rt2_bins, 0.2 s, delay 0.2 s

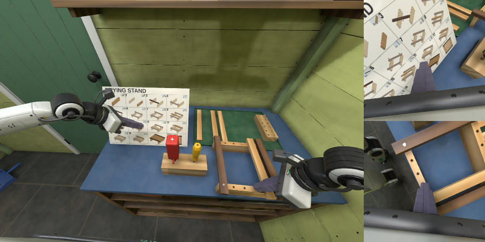R 313 -255 883, 13 18 -97, 84 -54 2, 0. L 508 233 952, 48 -41 -77, -65 -76 0, 0. Base. Head 5 45. Camera 149 9 1359, 71 6 -70, 9 -100 0

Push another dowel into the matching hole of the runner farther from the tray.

0 128 128 128 128 128 128 255 128 128 128 128 128 128 255 128 128 128 128 128
